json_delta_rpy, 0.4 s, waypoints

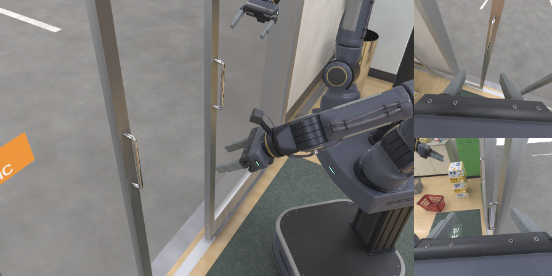R 368 -354 1137, 68 59 -43, 67 -74 4, 110. L 592 208 1086, 69 -42 -59, -52 -86 1, 68. Camera 803 920 1789, -17 -74 -65, -98 22 0

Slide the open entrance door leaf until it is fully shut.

{"right": {"position": {"x": 0.1, "y": -0.1, "z": -0.1}}, "left": {"position": {"x": 93.9, "y": -77.6, "z": -23.4}, "rotation": {"roll": 1.9, "pitch": 2.6, "yaw": -0.7}, "grip": 0.54}}
